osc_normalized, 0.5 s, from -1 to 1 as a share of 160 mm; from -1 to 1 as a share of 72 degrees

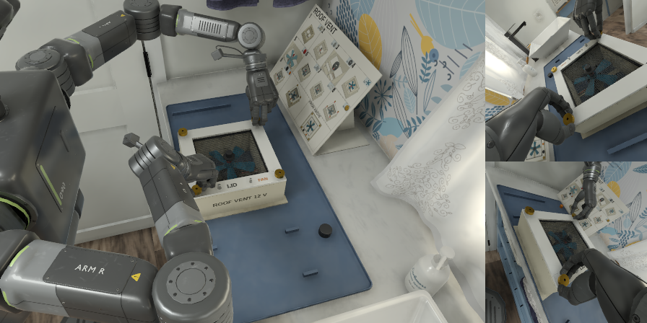R 322 48 111, 0 0 -100, 74 68 0, 17, tips 15 32 124, 24 64 125, 6 63 126, -10 43 56, -22 42 51. L 500 289 112, 0 -1 -100, -18 98 0, 17, tips 16 -30 124, 24 -62 126, 6 -63 125, -10 -42 56, -22 -42 51. Base. Camera 354 -525 822, 9 67 -74, 99 -12 2

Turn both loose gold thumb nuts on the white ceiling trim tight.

[0.002, 0.012, -0.001, 0.000, -0.001, -0.768, 0.97, 0.000, 0.000, 0.000, 0.000, 0.000, 0.000, 0.000, 0.000, 0.000, 0.000, 0.000, 0.000, 0.000, 0.000, 0.000, 0.011, -0.005, 0.002, -0.002, -0.007, -0.791, 0.96, 0.000, 0.000, 0.000, 0.000, 0.000, 0.000, 0.000, 0.000, 0.000, 0.000, 0.000, 0.000, 0.000, 0.000, 0.000, 0.000, 0.000, 0.000]
